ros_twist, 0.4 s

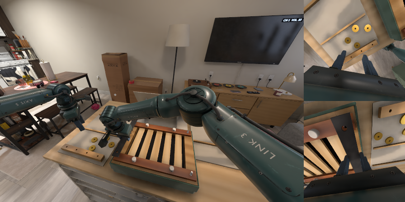R 477 148 137, 28 -6 -96, 22 98 0, 31. L 515 380 190, 5 -8 -100, -86 -51 0, 50. Base. Camera 119 1 582, 86 1 -52, 1 -100 0

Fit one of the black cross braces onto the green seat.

right_twist: {linear: {x: 0.001, y: 0.000, z: -0.009}, angular: {x: -0.01, y: 0.01, z: -0.01}}
right_gripper: {position: 0.000}
left_twist: {linear: {x: 0.000, y: 0.000, z: 0.000}, angular: {x: 0.00, y: 0.00, z: 0.00}}
left_gripper: {position: 0.050}
cmd_vel: {linear: {x: 0.000, y: 0.000}, angular: {z: 0.000}}
